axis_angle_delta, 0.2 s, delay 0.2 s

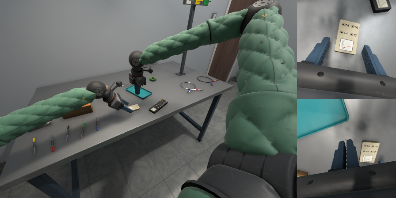R 675 -363 73, 8 1 -100, -99 -8 -8, 4. L 630 -271 26, -12 -66 -74, -98 18 0, 66. Camera 133 -56 462, 66 -48 -58, -59 -81 0

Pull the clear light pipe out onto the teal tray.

right position: 2.5 -3.5 -0.7; rotation: -0.60 -0.10 0.80 17.9; gripper: 0.0
left position: -3.5 -2.3 3.6; rotation: 0.58 0.03 0.81 9.3; gripper: 7.1
